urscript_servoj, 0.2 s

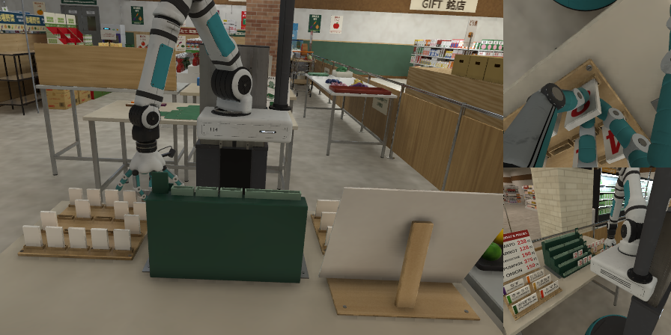R joints 40 27 134 0 19 -40, 340 -231 48, 0 0 -100, 100 1 0, 6, tips 0 -10 146, 106 -35 135, 7 9 146, -6 9 146, -106 -34 135. Torso joints 714. Base. Camera 1388 75 531, -94 1 -34, -1 100 4
servoj([0.6920, 0.4662, 2.3395, 0.0037, 0.3388, -0.7051])
rq_move(246)
set_thumb([0.000, -0.010, 0.146])
set_index([0.106, -0.035, 0.135])
set_middle([0.007, 0.009, 0.146])
set_ring([-0.006, 0.009, 0.146])
set_little([-0.106, -0.034, 0.135])
set_torso([0.714])
set_base([0.000, 0.000, 0.0000])

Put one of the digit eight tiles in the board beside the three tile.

servoj([0.6857, 0.3865, 2.3601, 0.0031, 0.3979, -0.6983])
rq_move(255)
set_thumb([0.000, -0.001, 0.141])
set_index([0.100, -0.033, 0.140])
set_middle([0.002, 0.002, 0.141])
set_ring([-0.001, 0.002, 0.141])
set_little([-0.100, -0.032, 0.139])
set_base([0.000, 0.000, 0.0001])
